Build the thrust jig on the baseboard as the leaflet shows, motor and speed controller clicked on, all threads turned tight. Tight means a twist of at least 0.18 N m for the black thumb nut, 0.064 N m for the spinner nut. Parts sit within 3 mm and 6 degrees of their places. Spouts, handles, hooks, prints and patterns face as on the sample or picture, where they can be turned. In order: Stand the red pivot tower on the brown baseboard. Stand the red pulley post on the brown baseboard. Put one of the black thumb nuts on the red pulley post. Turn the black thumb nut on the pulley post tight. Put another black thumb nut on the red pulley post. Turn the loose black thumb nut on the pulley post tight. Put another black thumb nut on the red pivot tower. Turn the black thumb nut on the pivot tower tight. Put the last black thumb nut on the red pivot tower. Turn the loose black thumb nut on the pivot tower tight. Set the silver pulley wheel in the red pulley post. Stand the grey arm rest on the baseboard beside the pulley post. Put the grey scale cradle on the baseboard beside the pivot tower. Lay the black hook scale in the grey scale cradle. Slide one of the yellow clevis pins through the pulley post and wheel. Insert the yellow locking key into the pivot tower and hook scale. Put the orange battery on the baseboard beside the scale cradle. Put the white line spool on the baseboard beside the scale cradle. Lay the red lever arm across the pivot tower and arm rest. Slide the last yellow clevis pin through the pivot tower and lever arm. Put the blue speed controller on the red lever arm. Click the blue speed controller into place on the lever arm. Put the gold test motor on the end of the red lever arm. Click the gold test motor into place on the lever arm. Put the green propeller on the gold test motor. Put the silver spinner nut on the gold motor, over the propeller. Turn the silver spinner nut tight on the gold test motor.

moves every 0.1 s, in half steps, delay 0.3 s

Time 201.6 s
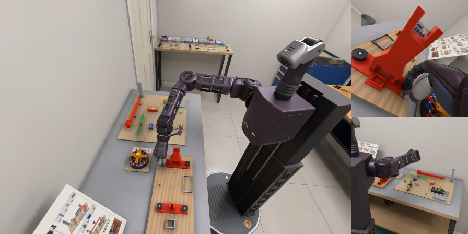C542 R492680367500600500486500401029t512519604i520560606m505560605r492534553l482533547e522608443

R495500481r500500501l501500503
R518498491
R534500496t501505500e500480506
R536500497t503506500e500480508
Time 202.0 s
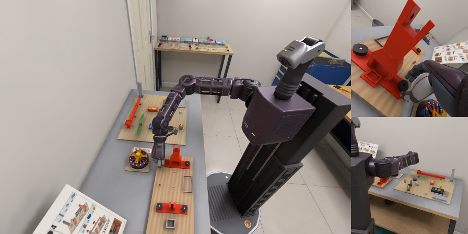C542 R490680365500600500498500400031t512516605i520560606m505560605r492533555l482533548e521612441

R533500516t505508500
R522498538t504509499
R497498536t501503500
R471500517t500499500
